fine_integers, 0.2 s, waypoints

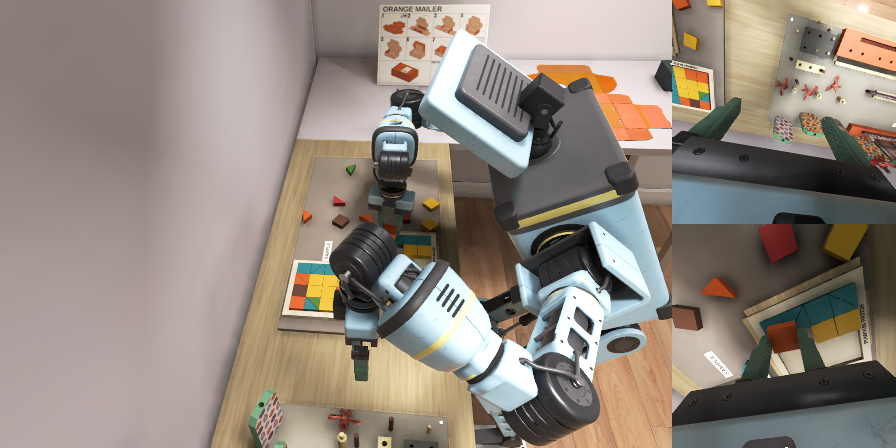R 416 -69 882, 1 0 -100, -98 19 -1, 35. L 451 435 1124, 0 0 -100, 0 100 0, 110. Base. Camera 418 873 1831, 11 -70 -70, -99 -11 -4
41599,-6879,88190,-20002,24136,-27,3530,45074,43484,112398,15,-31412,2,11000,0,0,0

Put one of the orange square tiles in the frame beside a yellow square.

37357,-3626,88090,-20963,23365,157,2637,45044,43423,112421,15,-31412,5,11000,0,1,0
